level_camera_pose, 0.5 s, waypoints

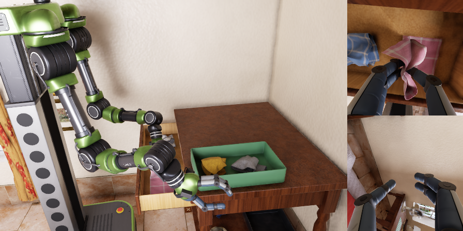R 121 578 604, 94 32 -13, 33 -94 8, 40, tips 0 -29 146, 12 28 146, -12 28 147. L -105 801 1118, 10 99 9, 9 8 -99, 0, tips 0 5 145, 12 -4 147, -12 -3 147. Base. Camera 1542, -2 43 90, 100 5 0
R530644401594532487533406508040t500500500i500500500m500500500 L474700529510599509509508401000t500500500i500500500m500500500 B500500500

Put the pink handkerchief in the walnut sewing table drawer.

R530645401594532487533406508039 L475709517506591542512541410000t500469479i500527484m500526484
